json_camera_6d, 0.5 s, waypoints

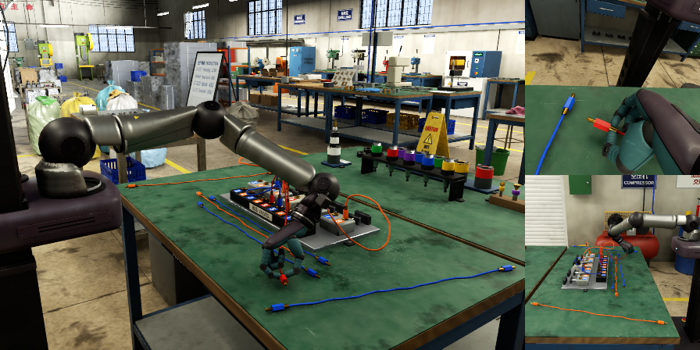R 43 237 971, 4 99 -14, -99 3 -11, 0, tips 18 35 106, 19 55 108, 6 44 68, -10 41 60, -21 40 54. Base. Camera 510, 0 -96 -27
{"arm": {"position": [0.043, 0.237, 0.971], "rotation": [0.104, -0.142, -0.984, -0.994, 0.028, -0.110], "gripper": 0.000, "thumb": [0.018, 0.035, 0.106], "index": [0.019, 0.055, 0.108], "middle": [0.006, 0.044, 0.068], "ring": [-0.010, 0.041, 0.060], "little": [-0.021, 0.040, 0.054]}, "base": [0.000, 0.000, 0.000]}

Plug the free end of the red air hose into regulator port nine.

{"arm": {"position": [0.050, 0.172, 1.021], "rotation": [-0.127, 0.145, -0.981, -0.992, -0.030, 0.124], "gripper": 0.000, "thumb": [0.019, 0.048, 0.100], "index": [0.022, 0.043, 0.101], "middle": [0.007, 0.045, 0.063], "ring": [-0.010, 0.043, 0.057], "little": [-0.022, 0.042, 0.051]}, "base": [0.000, 0.000, 0.000]}
